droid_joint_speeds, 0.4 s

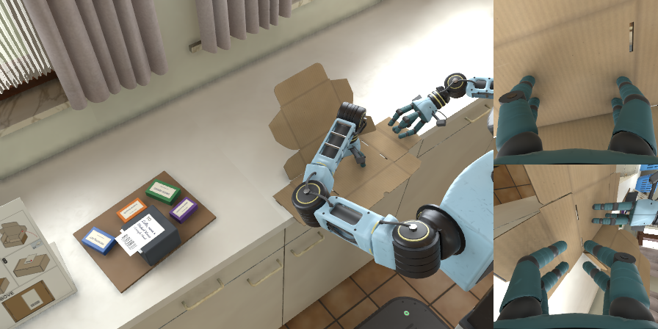R joints 58 77 -75 104 -45 48 103, 471 -211 50, 21 80 -56, 14 54 83, 23, tips 18 -20 131, 19 19 131, -19 19 131, -19 -19 131. L joints 69 15 -73 85 -112 99 142, 479 19 14, 0 0 -100, 22 98 0, 112, tips 18 66 131, 19 -66 131, -19 -66 130, -19 66 131. Torso joints 735. Base. Camera -144 752 1119, 56 -34 -76, -57 -82 -5

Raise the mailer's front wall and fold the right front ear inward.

[-0.24, 0.62, -0.15, 0.76, 0.38, -0.31, -0.49, 0.79, 0.000, 0.000, 0.000, 0.000, 0.000, 0.000, 0.000, 0.000, 0.000, 0.000, 0.000, 0.000, 0.00, 0.00, 0.00, -0.01, 0.00, 0.00, -0.01, 0.09, 0.000, 0.000, 0.000, 0.000, 0.000, 0.000, 0.000, 0.000, 0.000, 0.000, 0.000, 0.000, 0.000, 0.000, 0.000, 0.000]
